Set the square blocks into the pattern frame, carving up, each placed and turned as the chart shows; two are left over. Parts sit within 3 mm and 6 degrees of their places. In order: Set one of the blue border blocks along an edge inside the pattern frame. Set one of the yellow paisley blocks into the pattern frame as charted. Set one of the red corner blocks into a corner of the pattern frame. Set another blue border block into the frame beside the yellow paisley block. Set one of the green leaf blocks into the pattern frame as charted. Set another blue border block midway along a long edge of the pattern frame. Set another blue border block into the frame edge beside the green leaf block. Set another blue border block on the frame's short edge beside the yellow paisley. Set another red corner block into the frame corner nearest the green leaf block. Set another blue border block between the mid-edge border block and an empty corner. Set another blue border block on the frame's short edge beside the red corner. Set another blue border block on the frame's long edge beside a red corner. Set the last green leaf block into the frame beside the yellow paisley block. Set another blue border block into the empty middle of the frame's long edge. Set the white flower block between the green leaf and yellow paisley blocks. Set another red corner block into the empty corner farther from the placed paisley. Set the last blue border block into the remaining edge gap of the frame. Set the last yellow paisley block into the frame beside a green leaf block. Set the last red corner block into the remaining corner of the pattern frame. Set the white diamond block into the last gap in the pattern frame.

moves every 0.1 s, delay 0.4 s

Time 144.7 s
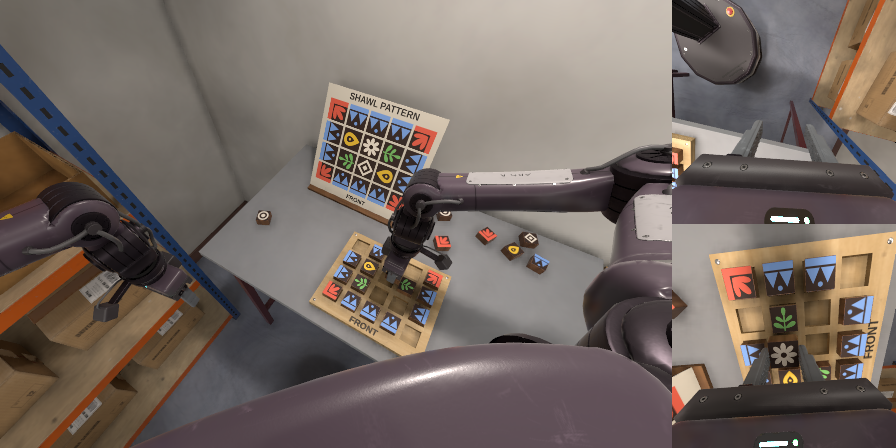C555 R537667325500600499449499414039e600564304 L416648302500600500406500535060e376555244

hold
hold
hold
R501500499
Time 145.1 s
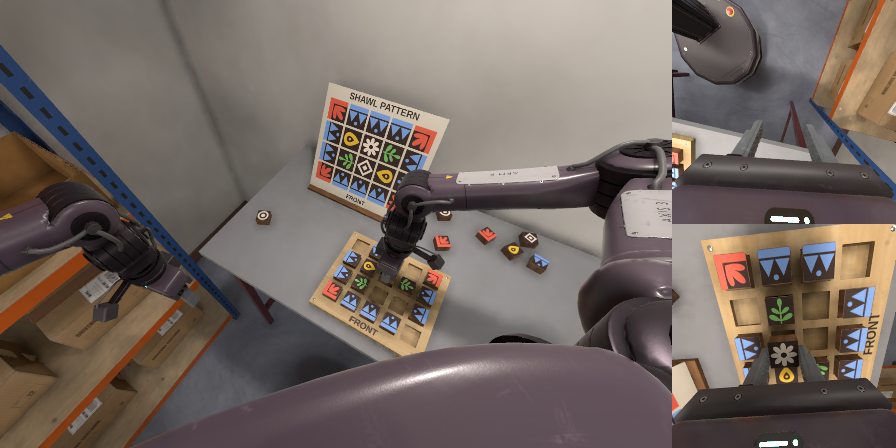C555 R535668325500600500449500414039e598564305 L416648302500600500406500535060e376555244

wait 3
R500505501506499502500
R499511502512499503500
R500512498509500502500
R501509495
R501507497496500499500
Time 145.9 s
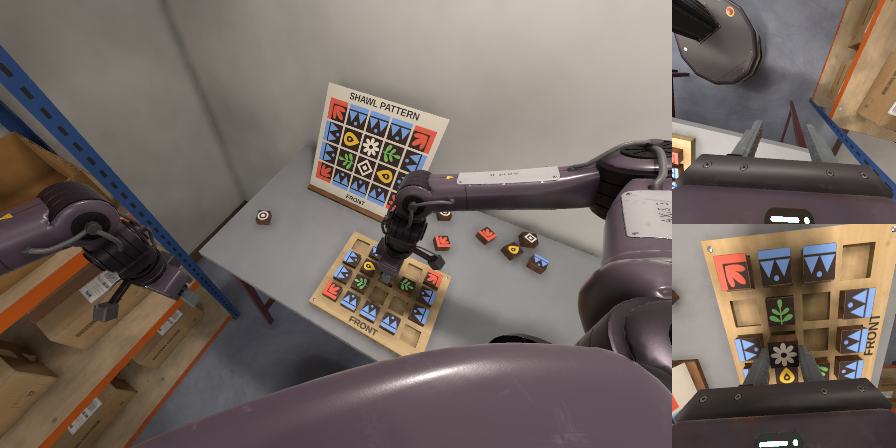C555 R536669325499600504450503414039e600565304 L416648302500600500406500535060e376555244

R500507500491500498510
R500505501492500497503
R500503500495500498507
hold
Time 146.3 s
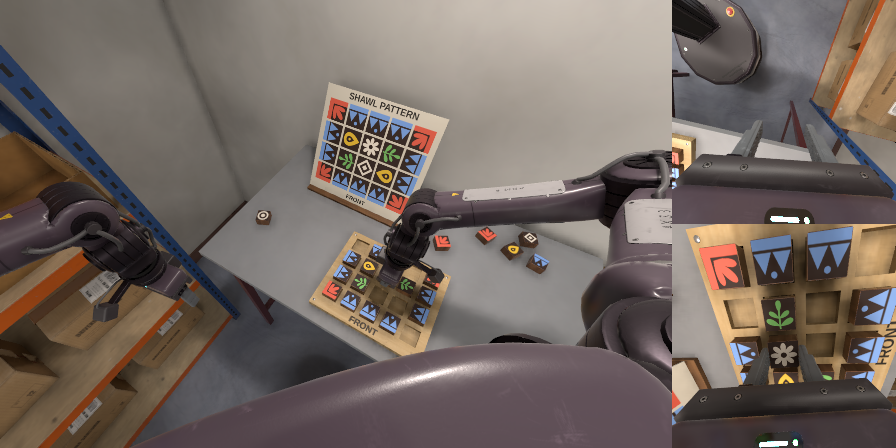C555 R535674325497600509450507414039e600567304 L415648302500600500406500535060e376555245

R500498499
R500490499
R501482500
R507482502500501500500
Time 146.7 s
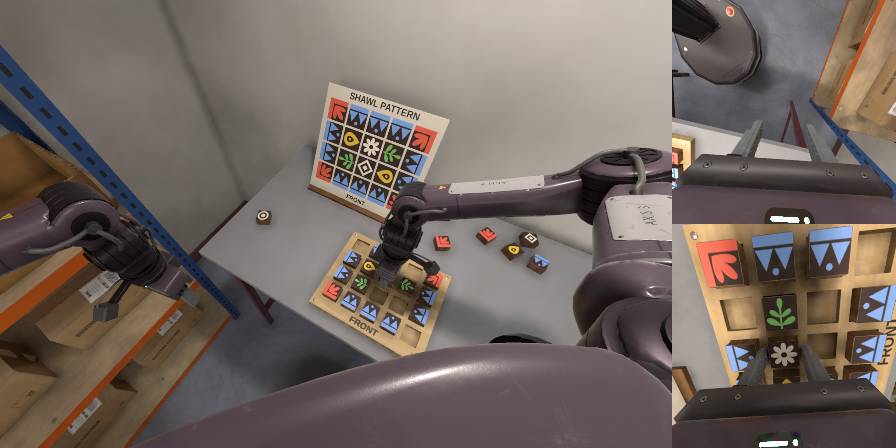C555 R536676325500600500450500413042e597568306 L416648301500600500406500535060e376555244

R515486506500503500514
R528491511500505500500
R540494517500507500500
R550496522500510500500
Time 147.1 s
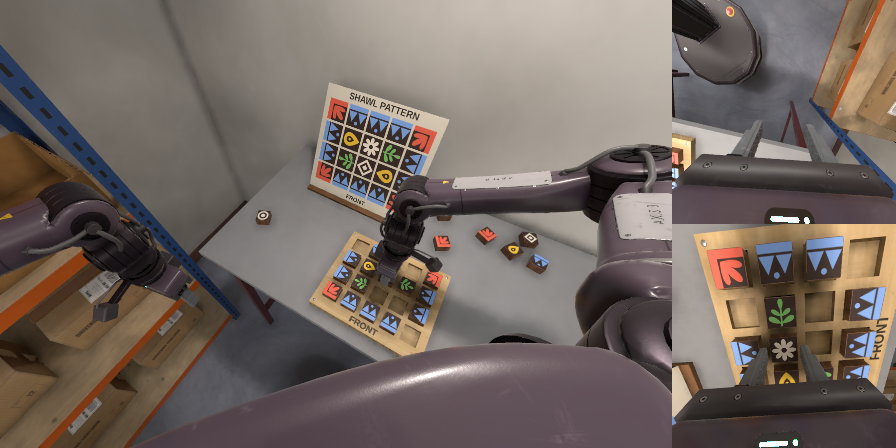C555 R536671326500600500450500414046e598566306 L416648302500600500406500535060e376555245

R557498524500511500500e519490482
R559500525500511500500e515490485
R559500525500511500500
R558499524500511500500
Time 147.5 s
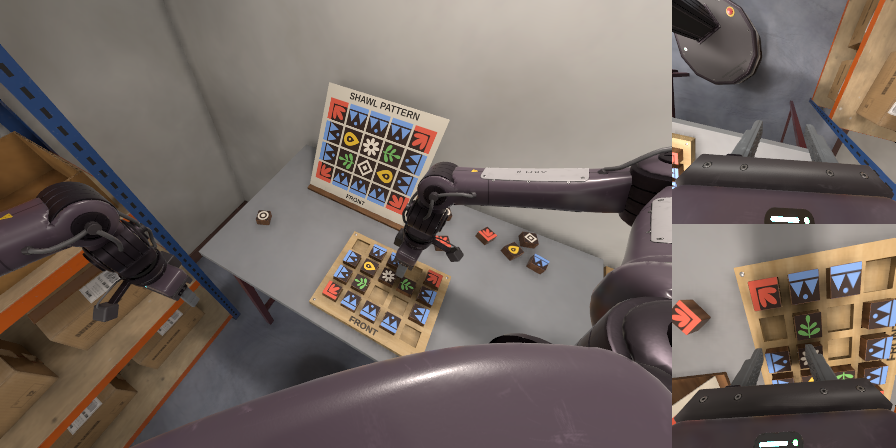C555 R553667333500600500440500420060e608562297 L416648302500600500406500535060e376555245

R559499525500511500500
R559499525500512499500
R557499524500511499500
R552500523501510500500
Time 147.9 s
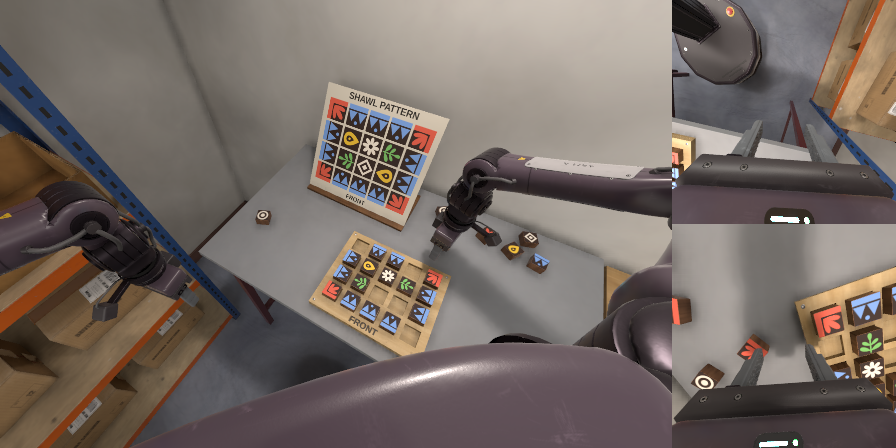C555 R579667345500600500427500431060e613559291 L415648302500600500406500535060e376555244

R546502520501509500500
R534506514501507499500
R522509508501504499500
R510506503500502499500
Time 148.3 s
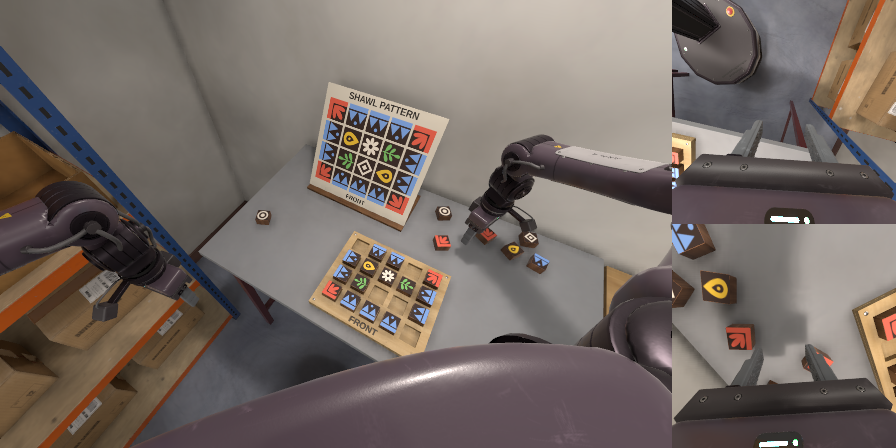C555 R604667356499600500417499444060e612560292 L415648302500600500406500535060e375555244

hold
hold
hold
hold
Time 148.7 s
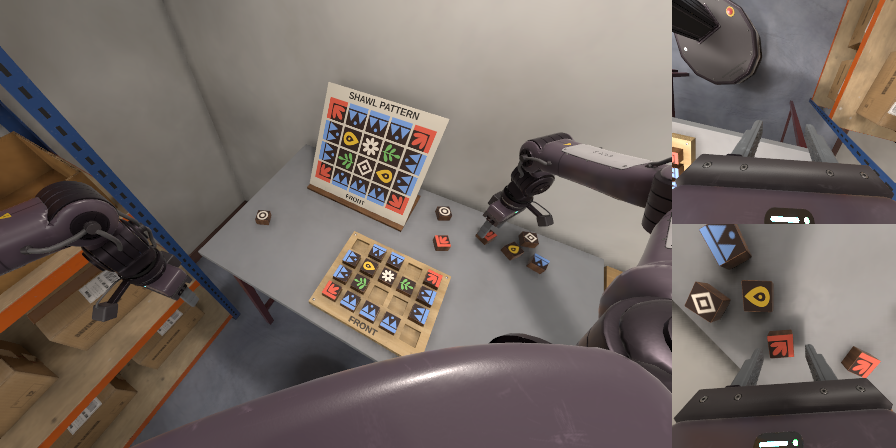C555 R615671360500600500413500450060e608563296 L415648302500600500406500535060e375555244

R500499499
R500504499e494499505
R501512499e491506507
R500515500501500500473e491509508
R501514498e493510506
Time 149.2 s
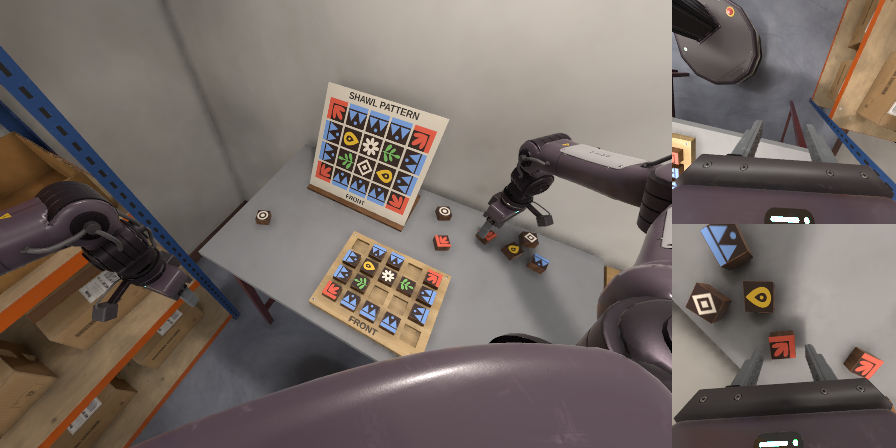C555 R615670360500600500413500451060e608563296 L415648302500600500406500535060e375555244

R500507499500500500469e493508504
R499502498e495503504
R499499498
hold
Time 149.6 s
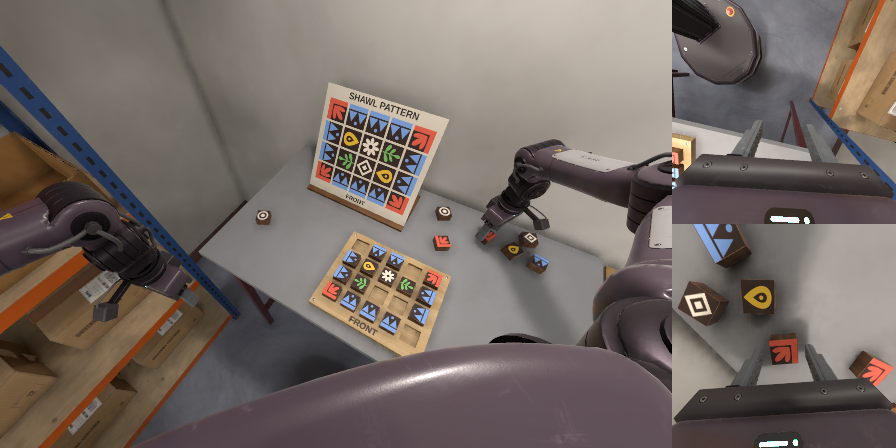C555 R616676361500600500413500451060e606566298 L415648302500600500406500535060e376555244

R499493499
R499484499
R497477496
R493474491500499500500
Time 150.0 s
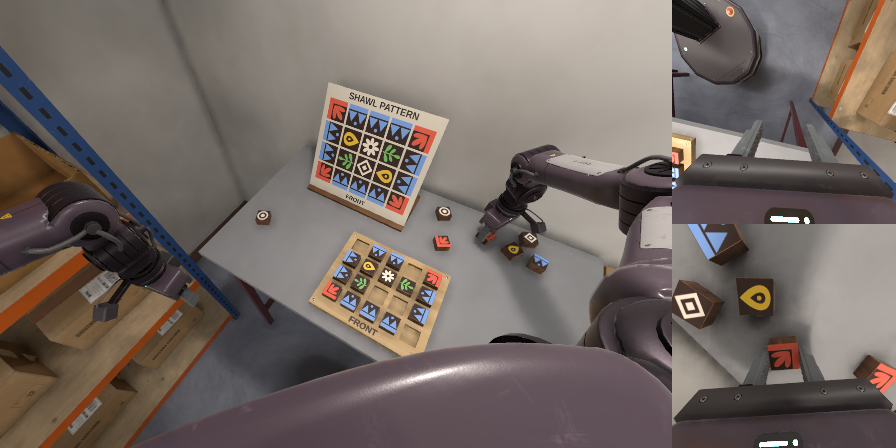C555 R616678361500600500413500451039e605566298 L415648302500600500406500535060e375555244

R485477483500497500500
R475483473500495500500
R467490465500493500500
R461495459500491500500
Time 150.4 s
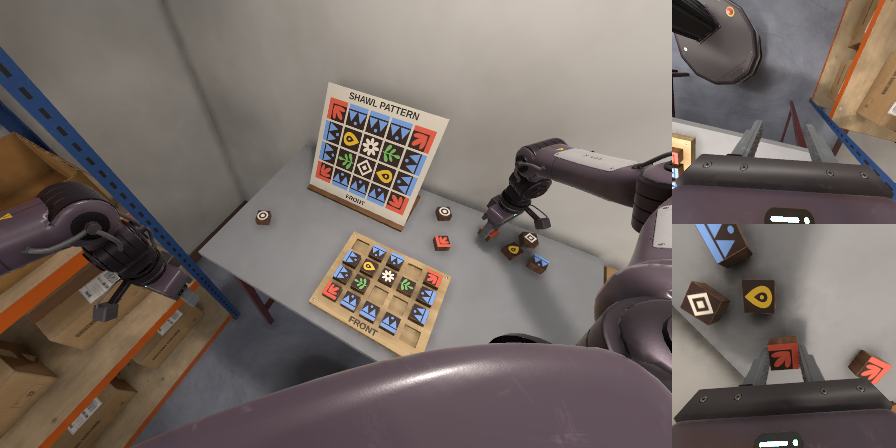C555 R615672360500600500413500451039e608563296 L415648301500600500406500535060e375555244

R458499455499491501500
R457500455499491501500
R457499455500491501500
R457499455500491500500
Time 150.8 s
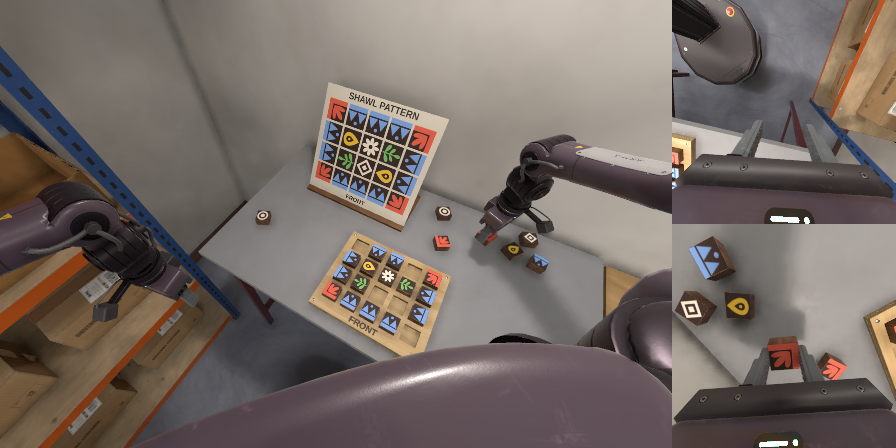C555 R605665350501600500417501444039e616558286 L415648302500600500406500535060e375555244

R457499455500491500500
R458500455499491500500
R457500455499491501500
R457499455500490501500
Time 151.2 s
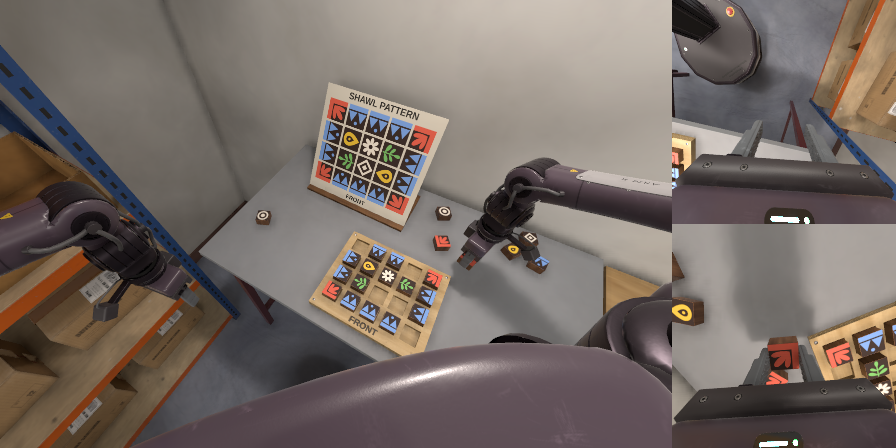C555 R587665331500600500425500433039e621556277 L415648302500600500406500535060e376555245

R460500456500491500500e491506518
R462501459500492500500
R467502466500493500500
R474506471499494500500
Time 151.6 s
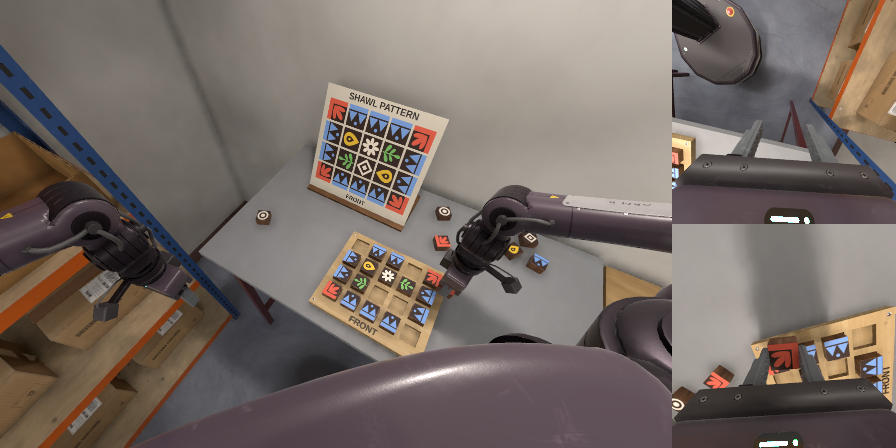C555 R568665311500600500435500424039e622557277 L415648302500600500406500535060e376555245

R482507479500496500500
R489505487500497501500
R494503493
hold
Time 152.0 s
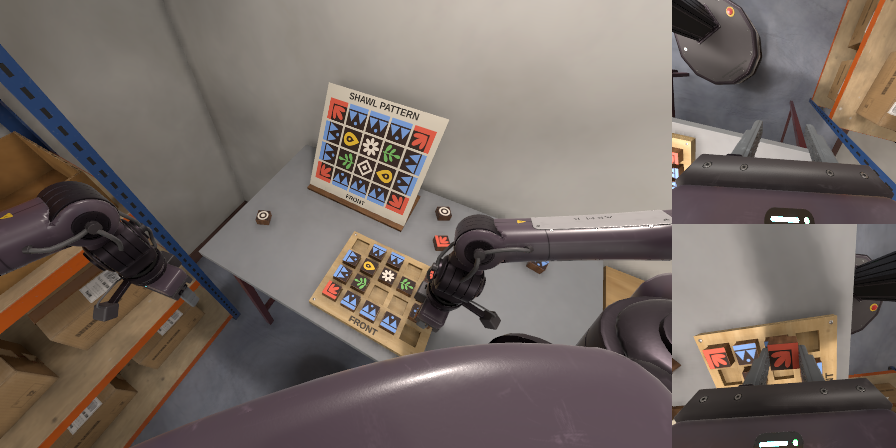C555 R552665294500600500445501416039e617561286 L415648302500600500406500535060e376555245

hold
R500499499
hold
hold
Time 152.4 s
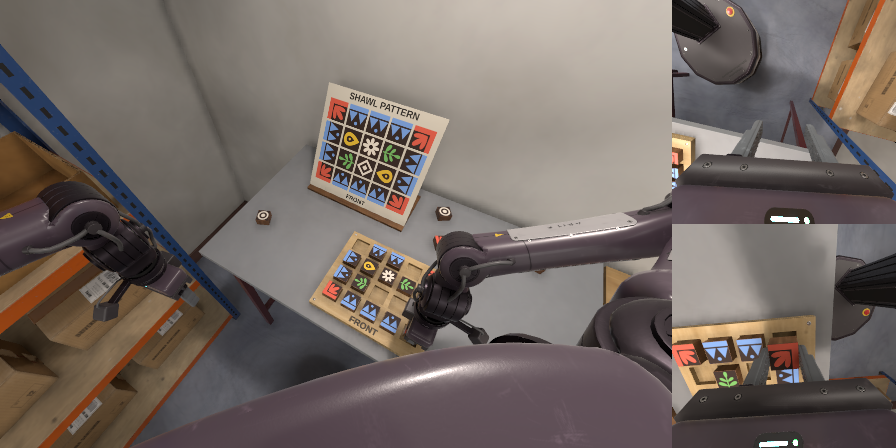C555 R546668288500600500450500414039e613564290 L416648302500600500406500535060e376555245

R499506501507500501500
R500513502512500502500
R502513497508500502500
R503510494
R501508496496500499500
R500507500492500497510
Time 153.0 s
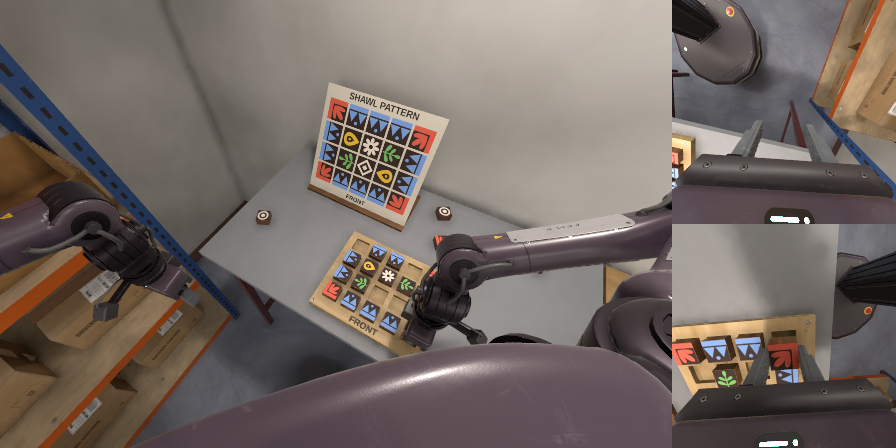C555 R545670288499600507449505414039e614565288 L416648302500600500406500535060e376555245

R501505500492500497503
R501502500494500498507
hold
R500500499
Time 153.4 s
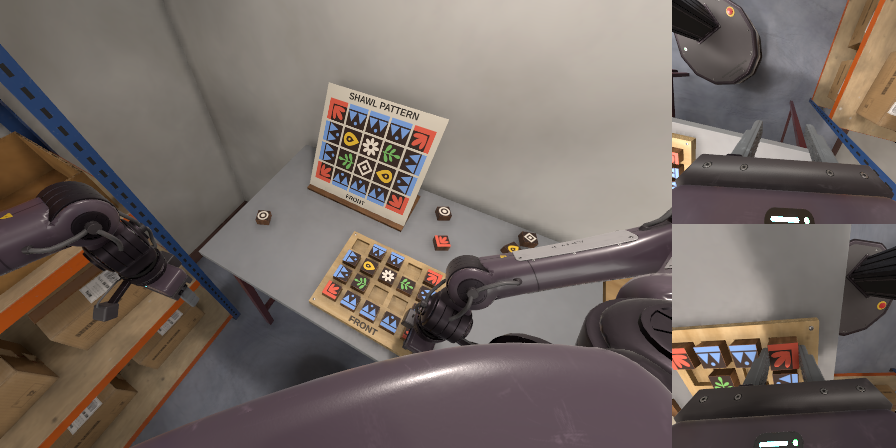C555 R545674288498600509449506414039e614566289 L415648302500600500406500535060e376555245

Re497499504
R500498499
R500490500
R501483500
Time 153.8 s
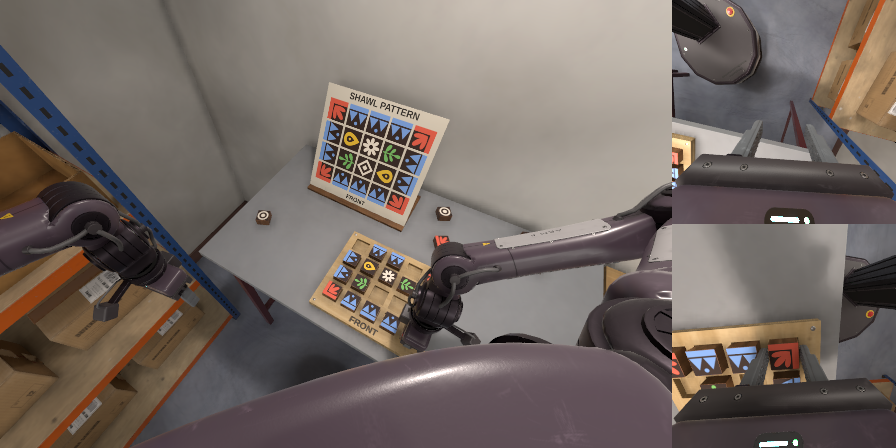C555 R546675288501600500450500414047e611568292 L416648302500600500406500535060e376555245

R506482502
R513486505500501500514
R526490511500502500500
R538494518500502500500
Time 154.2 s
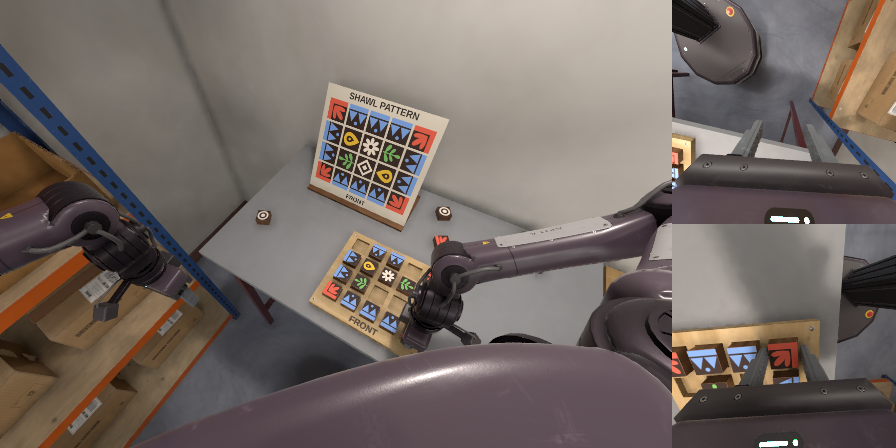C555 R546674288501600500449500414046e611567292 L416648302500600500406500535060e376555245

R548497523500502500500
R553499526500503500500
R555500527500503500500
R555500527501503500500
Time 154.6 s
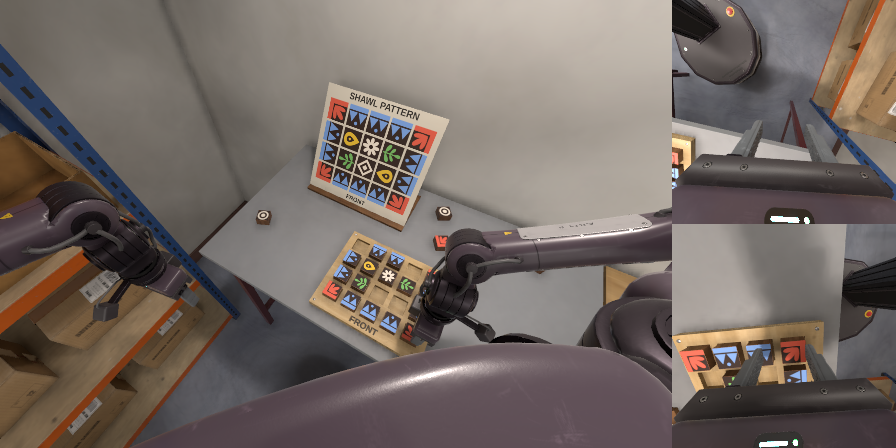C555 R554667292501600500448500415060e620559281 L416648302500600500406500535060e376555245

R555499527501503500500
R554499526500503500500
R554499526500503500500
R555500526500503500500
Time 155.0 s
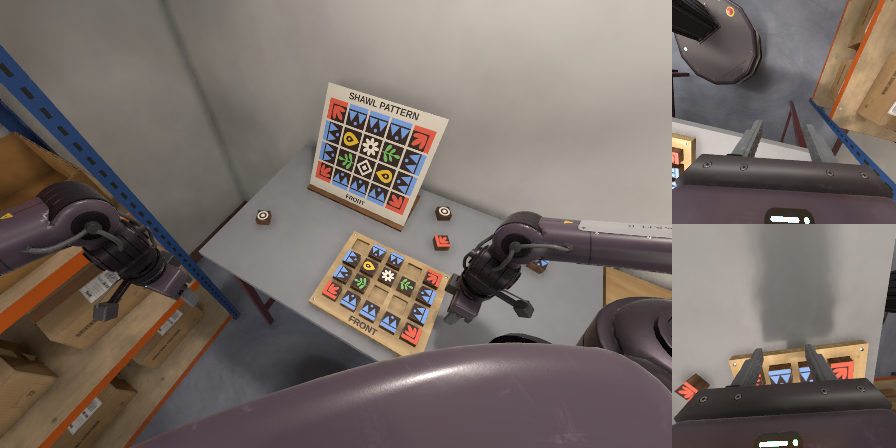C555 R577667304500600499445500417060e625553266 L415648302500600500406500535060e376555245

R555499527501503499500
R554499527501503499500
R553499526500503500500
R554499525500503500500
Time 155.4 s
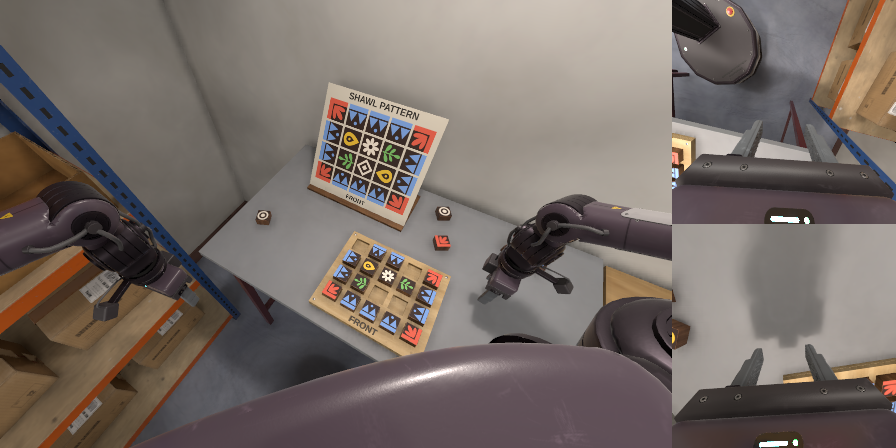C555 R599667314500600499441499419060e626551263 L415648302500600500406500535060e376555245

R550500524501503499500
R544502521501503499500
R532506516
R520509509500501499500e489507521
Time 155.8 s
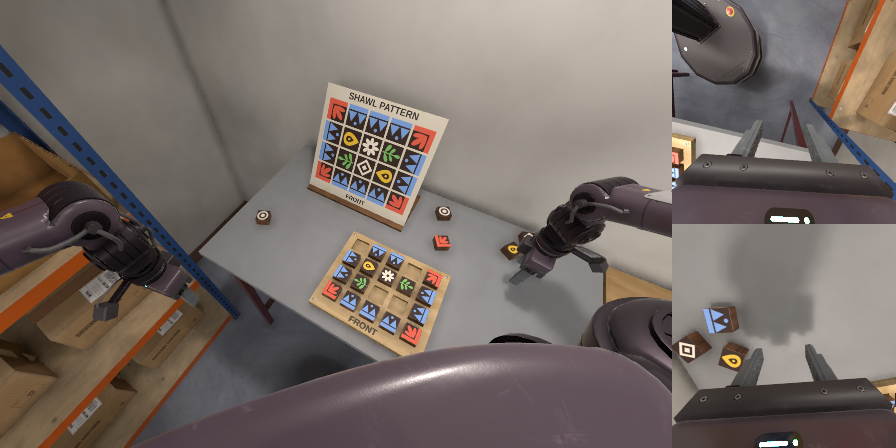C555 R626667328499600499437499422060e624554269 L415648302500600500406500535060e375555245

R509506504
hold
R500499497
hold
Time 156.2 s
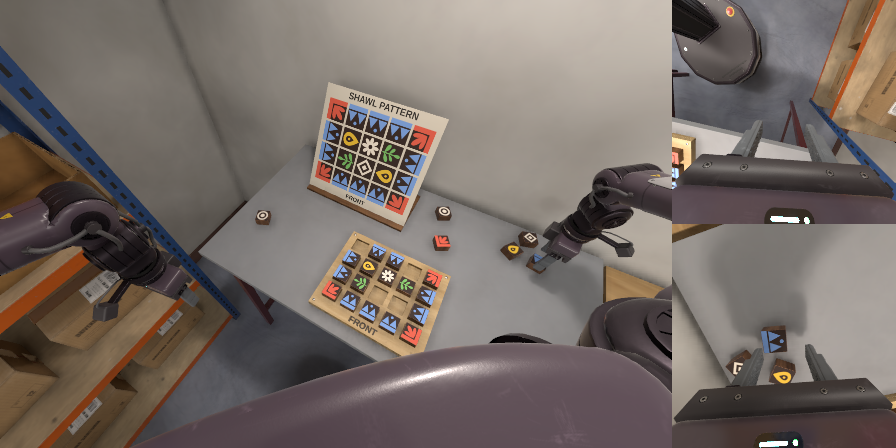C555 R642669336499600500435500424060e621557276 L415648302500600500406500535060e375555245

hold
hold
R498499499
hold
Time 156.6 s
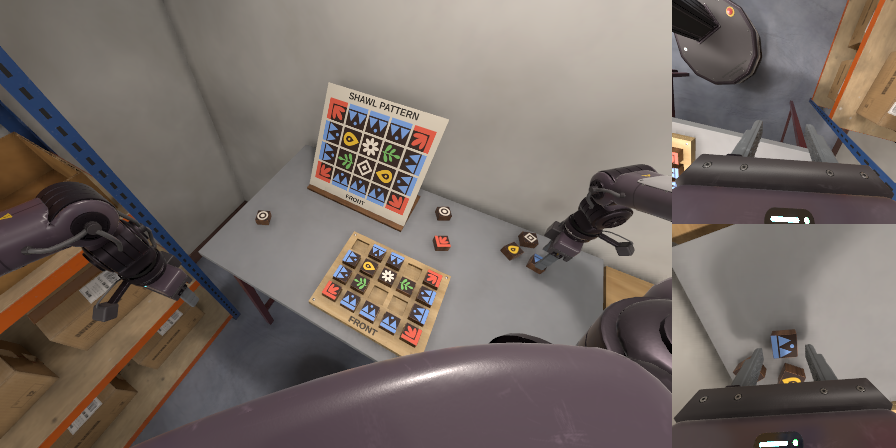C555 R645671337500600500435500424060e620558280 L415648302500600500406500535060e375555244

hold
hold
R499508498
R499516498500500500473
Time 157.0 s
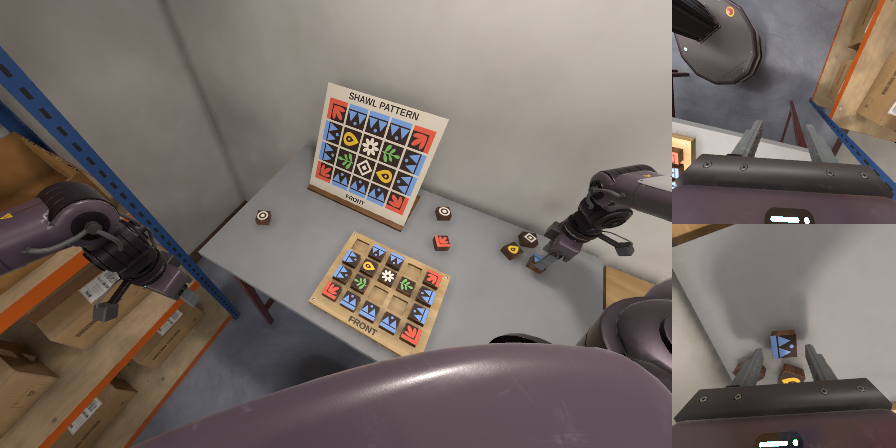C555 R644671337500600500435500424060e620558280 L415648302500600500406500535060e375555245

R499516498
R499510499501500500469
R499504499
hold
hold
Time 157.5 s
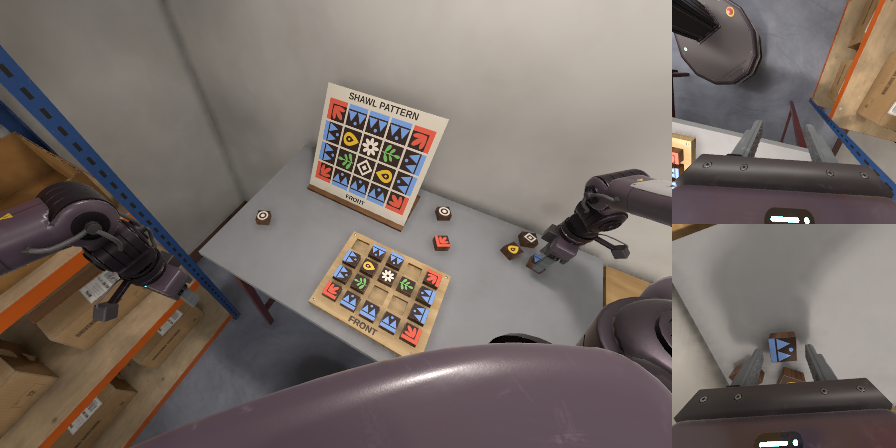C555 R644675337500600499435500424060e619560281 L415648302500600500406500535060e375555245

hold
hold
R500497499
R500489499
